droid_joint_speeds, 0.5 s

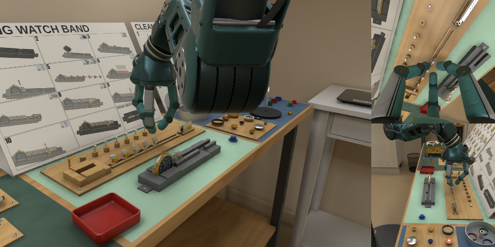R joints 64 17 93 26 -80 140, 319 -372 62, 0 1 -100, -94 35 1, 16, tips 0 -16 153, 14 8 153, -14 8 153. Torso joints 779. Base. Camera 88 206 295, 25 -90 -35, -96 -28 3

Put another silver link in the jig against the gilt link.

[0.00, -0.01, -0.07, 0.01, 0.07, -0.03, 0.89, 0.000, 0.000, 0.000, 0.000, 0.000, 0.000, 0.000, 0.000, 0.000, 0.000, 0.000, 0.000, 0.000]
